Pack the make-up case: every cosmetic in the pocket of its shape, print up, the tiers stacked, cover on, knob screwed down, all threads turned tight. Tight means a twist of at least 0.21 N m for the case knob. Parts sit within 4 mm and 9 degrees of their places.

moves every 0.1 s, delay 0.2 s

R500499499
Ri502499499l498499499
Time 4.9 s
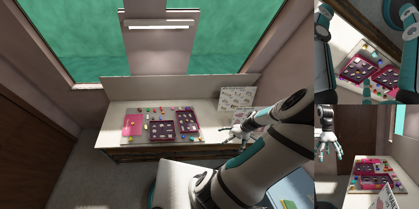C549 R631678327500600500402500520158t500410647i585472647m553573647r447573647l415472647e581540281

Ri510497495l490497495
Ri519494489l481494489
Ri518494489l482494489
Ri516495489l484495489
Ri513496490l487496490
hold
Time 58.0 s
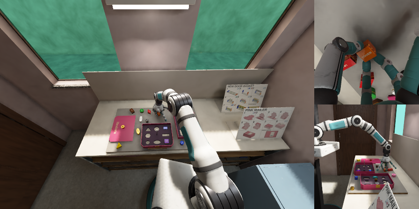C549 R502716411500600500405500468029t500478647i610464632m513518647r487518647l390464632e525591332

R532466476500504500500i497501503l502501502
R543477467500505500500i497501503m500497499
R550491462500505500500l501500501
R552498460500506500500i500501500l500500499
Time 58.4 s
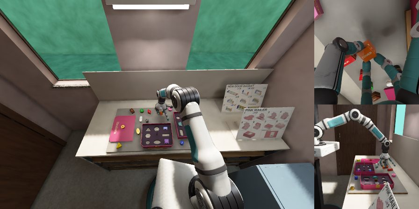C549 R512703403500600500404500473029t500478647i606465635m513519647r486519647l393465635e532572326

R553499460500506500500i502500498
R553499459499505499500
R552499459499505499500
R552499460500506500500
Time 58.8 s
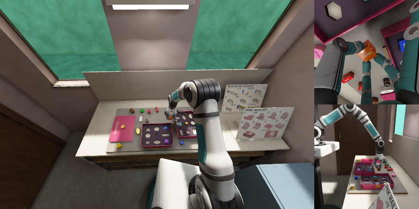C549 R532702388499600501402499480029t500478647i604467637m513518647r486519647l395466636e540562321

R552500461500506500500
R548500464499505499500
R541500468499505499500
R528500478
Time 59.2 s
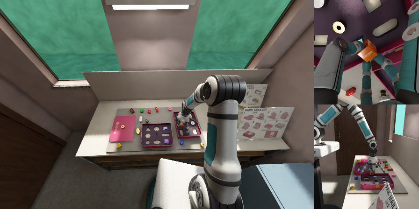C549 R557702368499600501401499490029t500478647i603467638m514518647r486519647l397467638e555553313

R515500488500501500500
R506500495
hold
hold
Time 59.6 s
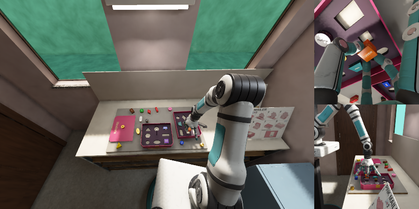C549 R567703360499600500400499493029t500478647i603467638m514518647r486519647l397467638e559551310

R501499501500504499500m498499499r500497499
R501500501500507499500
R501502501500507500500
R501504500500506500500
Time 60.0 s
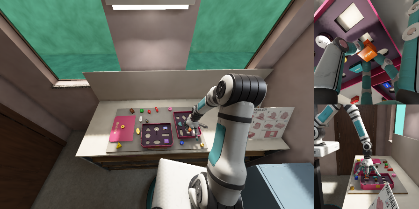C549 R568703360500600500400500496029t500478647i603467638m514518647r486519647l397467638e559551310

R501508500500504500500
R501511500
R501512499
R501512499
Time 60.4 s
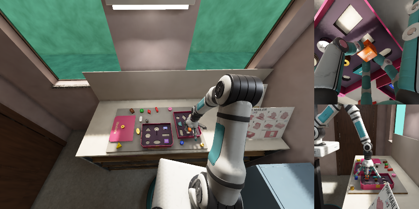C549 R568705361500600500400500505029t500478647i603467638m513518647r486518647l397467638e559553312

R500510499
R500509499
R501507499
R501506499
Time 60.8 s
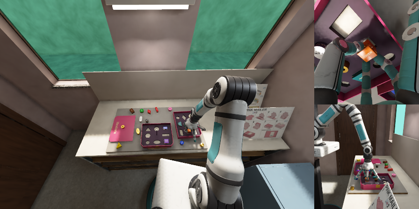C549 R568711361500600500400500505029t500478647i603467638m513518647r486518647l397467638e560557316

R500503499
R500501499
hold
R501500499
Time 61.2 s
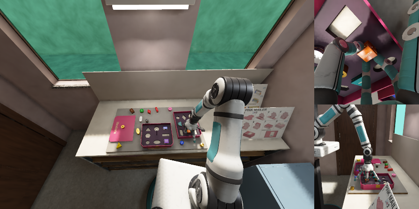C549 R568713361500600500400500505029t500478647i603467638m513518647r486518647l397467638e560559317

Rm500498499r502497499
hold
R501499499500501501500t500503499i504499497r502498499l496499497
Rt500501500i501499499m500499500r500499500l499500499
R500500499500500500500t500499500i500499500m500501500r499500500l500499500
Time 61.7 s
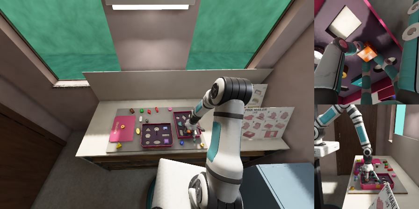C549 R568714361500600500400500505029t500478647i603467638m513518646r486518647l397467638e561559318

R500500499i499500501r499501500l501500501
Rt500499500m500501500r499501500l502501502
Rt500499500m501502500r499501500l501501501
R501497499t500497500m502503500r498503500
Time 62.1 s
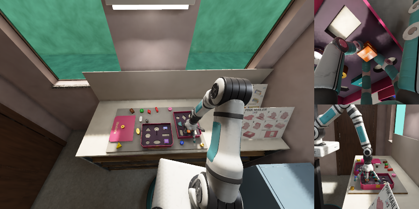C549 R568714361500600500400500505031t500477647i602467638m513519647r485519647l396466637e560559318

R500490498t500494500i504499497m503504500r497504500l496499497
R499481496t500495499i507498494r498503499l494498495
R494472489500498500500
R487469480500495500500l496498496
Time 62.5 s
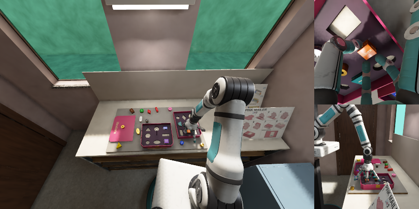C549 R568711360500600500400500505039t500473647i604466637m515522647r483522647l396466637e560558317

R478479468500492500500i504499497l494498494
R472492459500490500500l494498494
R473499459500489500500r501500500
R477500464500491501500i504498496
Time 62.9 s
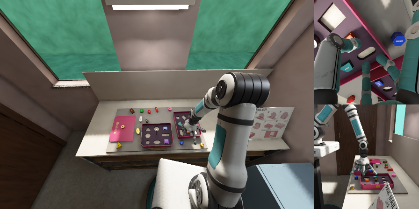C549 R560701350500600500400500496042t500471646i607465634m516523647r483523646l393465634e556548307

R485500476500494501500
R493499488i503499497
R498499495499499500500
hold
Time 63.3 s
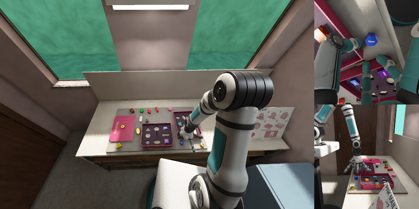C549 R551701337500600501401500484041t500471646i612463630m516523647r483523646l392465633e550543301

hold
hold
R500503498500504500500
R499510497500507500500
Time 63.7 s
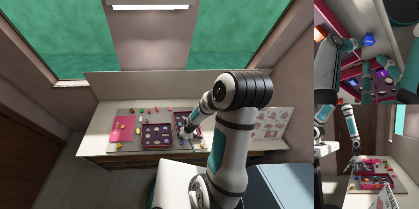C549 R551701337500600500401500484041t500471646i613463629m516523647r483523646l392465633e550543301

R499524496501511500500
R499534496501514500500
R499530497500510501500
R500519498500504501500
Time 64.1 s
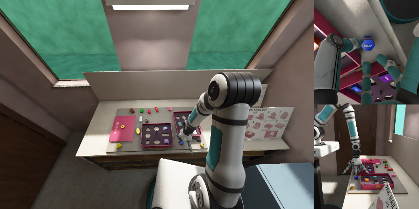C549 R551709336500600500400500497041t500471646i613463629m516523647r483523646l392465633e550547307

R501508498
hold
hold
Rt500501500m499498500
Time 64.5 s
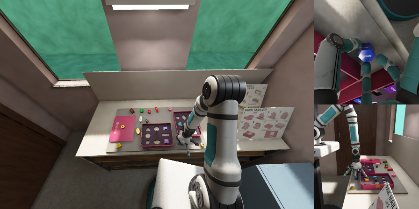C549 R550717335500600500400500504041t500471646i613463629m516523647r483523646l392465633e550554314

R501500499t500505500m497496500r502497500
Rm497496500
Rt500505500m497496500r502497500
Rt500505500m497495500r503497500
Rt500505500r502497500
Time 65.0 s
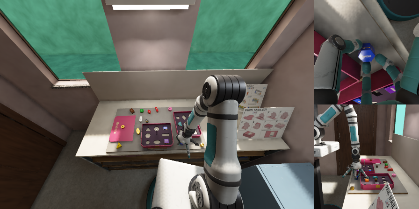C549 R550717335500600500400500504035t500475647i613463629m515521647r485521646l392465633e550554315

Rt500503500r502497500
R500498500t500499499m500500499r501498500
R500487500t500504498i498501502m498496498r501498499l497499497
R501475501500502500500i495502504l498499498
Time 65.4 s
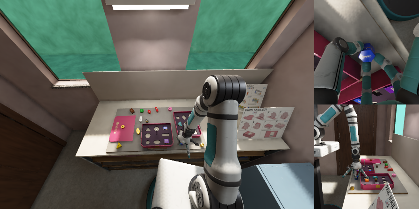C549 R550717335500600500400500504029t500478647i613463629m513518648r486519647l392465633e550554314

R501468507500507500500i494502505r501499499l499500499
R501468519500514500500i494502505
R500480538500525500500l499500499
R500494554500536500500i496501503r501498499l499499499
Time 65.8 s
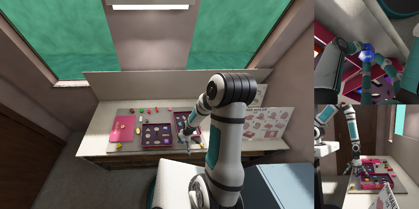C549 R550708337500600500400500509029t500478647i609465632m513518647r486519647l392465634e550547307

R501500563500542500500
R501500566500544500500
R501499566500544500500
R501499564501544500500
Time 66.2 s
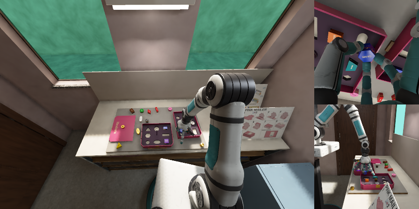C549 R550703359500600500417500556029t500478647i605466636m513518647r487519647l395466636e550550310

R500499560501541500500
R500499554501536500500
R501499537501525500500
R501500518501514501500
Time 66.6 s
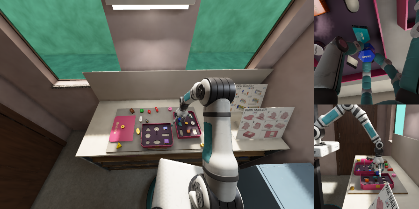C549 R551703388500600499469501595029t500478647i604466636m513518647r487519647l394465635e549563321

R501499506
R501499501501501500500
hold
hold
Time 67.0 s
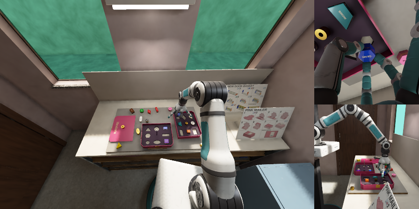C549 R551703398500600499494500600029t500478647i604466636m513518647r487519647l394465635e550569326

R500503499
R500508499
R500512499500501500500
R501514499
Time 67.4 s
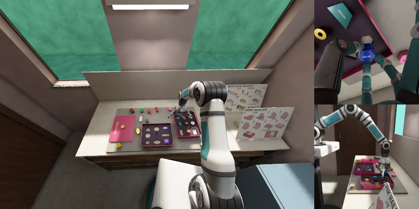C549 R551704399500600500494500600029t500478647i604466636m513518647r487519647l394465635e550569326

R501514498
R501511499501500500500
R500509499
R500508499
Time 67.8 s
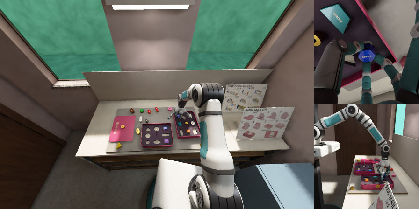C549 R551710398500600500495500600029t500478647i604466636m513518647r487519647l394465635e550573328

R501505499
R501503499
hold
hold
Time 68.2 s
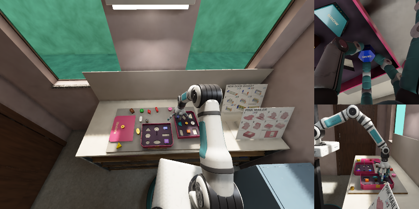C549 R551714399500600500495500600029t500478647i604466636m513518647r487519647l394465635e550576330

hold
Rt500502499m498498499l499500499
R501500499t500501500m499499500r500499500
Rt500499500m501500500r500501500l499500500
Rm501501500
Rt500499500m501501500r499501500
R500498499t500499500m501502500r499501500
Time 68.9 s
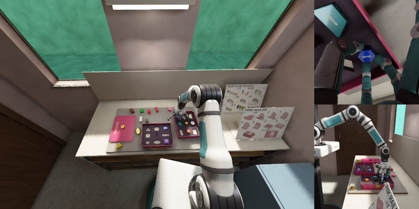C549 R551714399500600500495500600029t500477647i604466636m513518647r486519647l396466637e550576330

R500488499t500496500m502503500r498503500l501500501
R498477499500501500500t500493500i503499498m505506500r496506500l498499499
R490470502500504500500i506498496r496505500l496499496
R478470505500508500500i507498495m503504500r498503500l495498495
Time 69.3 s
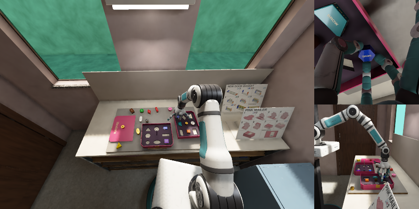C549 R550711398500600500495500600034t500475647i604466636m514520647r485521647l394465635e549573328

R462481510500515500500i505498495l496499497
R447493514500520500500i503499497l493498494
R440499515500523501500i502499498
R439500515500524501500i504499496l497499497
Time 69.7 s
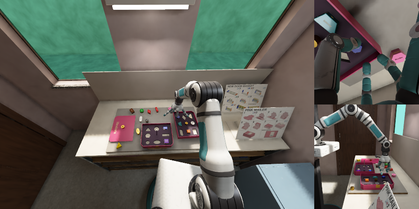C549 R537702402500600500513500599045t500470647i610464631m518525647r482525647l392465634e541571327

R439499515500524500500l499500499
R438499516500524500500i502499498
R438499516501524501500i503499497
R440499515501524501500i503499497
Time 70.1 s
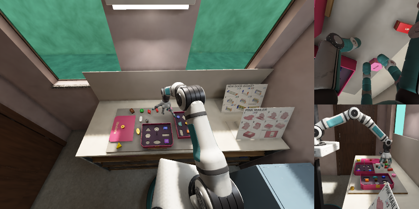C549 R513702409501600500543500590045t500470647i611464631m518525647r482525647l388463630e531578329

R444498514501522501500i502500498
R452499512501519501500
R469499507500512501500i502499498
R485498503500506501500
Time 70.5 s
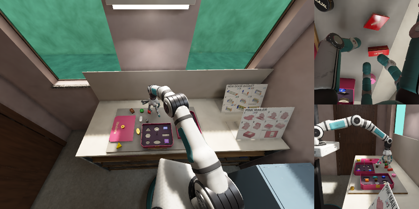C549 R486702416500600500572500569045t500470647i612464630m518525647r482525647l387464629e519593331

R494498501
Ri501500499
R501499499501500500500
hold
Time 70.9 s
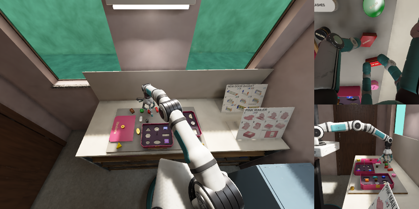C549 R477702419500600500580500560045t500470647i613463629m518525647r482525647l387464629e515602331

R501498499500500500500
hold
hold
R502506498
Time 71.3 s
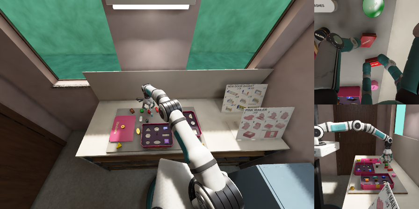C549 R477702419500600500580500560045t500470647i613463629m518525647r482525647l387464629e515602331

R503513498
R503519498500501500500
R502521498
R501521498
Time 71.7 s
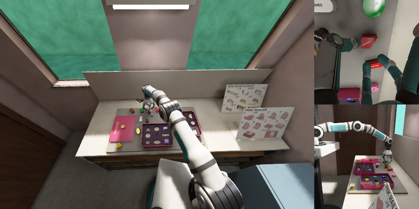C549 R477706419500600500580500559045t500470647i613463629m518525647r482525647l387464629e515605332

R501518499
R501514499
R501508499
hold
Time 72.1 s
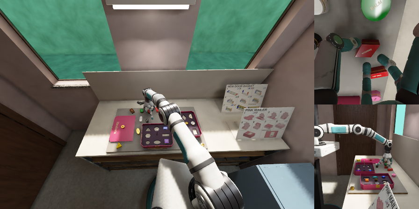C549 R478714419500600500581500559045t500470647i613463629m518525647r482525647l387464629e514611332

hold
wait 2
R501500498t500503500m498498500r501498500
Rt500506500m496495500r503496500
hold
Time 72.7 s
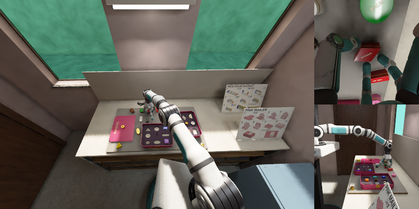C549 R478717419500600500581500559045t500470647i613463629m518525647r482525647l387464629e514613332

Rt500506500m497495500r503496500
Rt500506500m496495500r503496500
Rt500501499m499498499r503496500
Rt500503499m499498499r500499500
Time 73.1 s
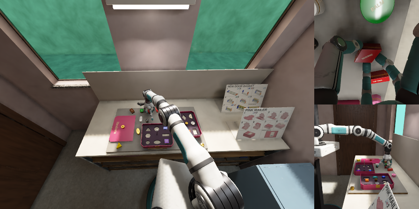C549 R478717419500600500581500559035t500475647i613463629m515521647r485521647l387464629e514613332

R501497499t500505497i497501502m497496497r501498498l502501502
R503486498i496501504m497496498l504501504
R509474497500501500500t500505498i494502505l505501504
R525467494500504500500i495501504r502498499
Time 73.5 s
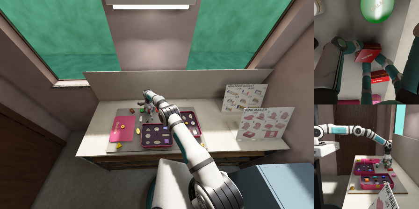C549 R478716419500600500581500559032t500477647i612464630m514520647r486520647l388464630e515611332

R540468490500506500500
R554478488500508500500i497501503m498496498l504501503
R563492486500509500500
R568498485500510500500
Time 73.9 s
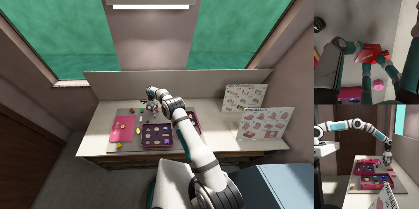C549 R491704416500600500585500553032t500477647i606465635m514520647r486520646l393465634e522589331

R568499485500511500500i501500499
R568499485500510500500
R568499485499510500500
R568498485499510499500
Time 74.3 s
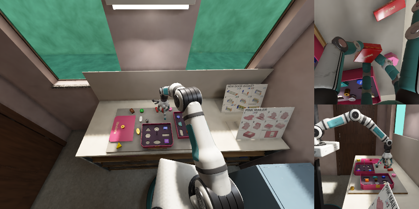C549 R516703410499600501591500541031t500477647i605466636m514520647r486519646l396466636e533579330

R568499485500510499500
R564499486500510499500
R559499487500509500500
R542500490500506500500m499495498
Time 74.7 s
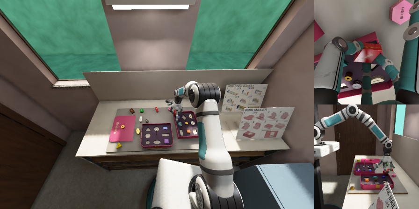C549 R546703404500600500596500526031t500477647i604467637m514520647r486519646l396466636e548572328

R523501494500503499500
R509500497500502499500
hold
hold
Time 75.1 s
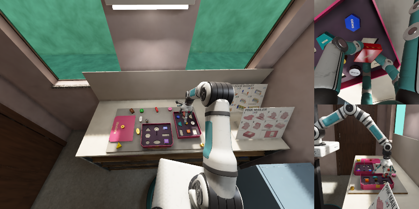C549 R565704400500600500599500516031t500477647i604467637m514520647r486519646l396466636e557570326

R501503499500497500500
R501507499500495500500
R501511498500496500500
R500513498500497500500
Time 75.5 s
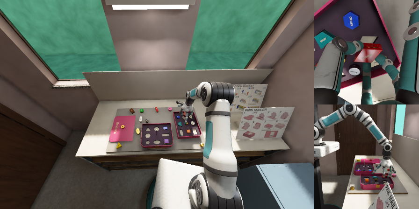C549 R566705400500600500598500519031t500477647i604467637m514520647r486519646l396466636e557572327

R500513499
R501511499
R501509499
R501507499
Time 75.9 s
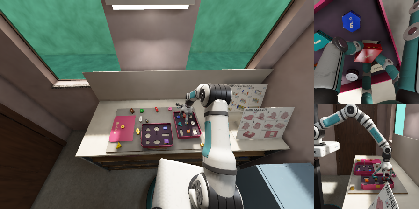C549 R566710399500600500598500522031t500477647i604467637m514520647r486519646l396466636e557574328

R500505499
R500502499
hold
R501499499
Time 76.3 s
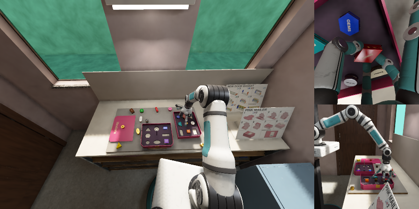C549 R566714399500600500598500522031t500477647i604467637m514520647r486519646l396466636e558577330

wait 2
R501500499t500503499m498497499r501499500
Rt500501500i501500499m499499500r501500500
Rt500499500i501500500m500501500r500501500
Rm501501500r499501500
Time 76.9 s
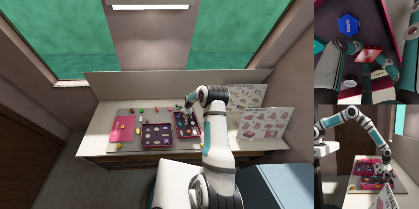C549 R566714400500600500598500522032t500477647i604467637m514520647r486519646l396466636e558577330

Rt500499500
R500498499t500499500m501501500r499501500
R500490499t500497500i499500501m503503500r498503500
R498480501t500493500i502499498m504505500r496505500l497499498
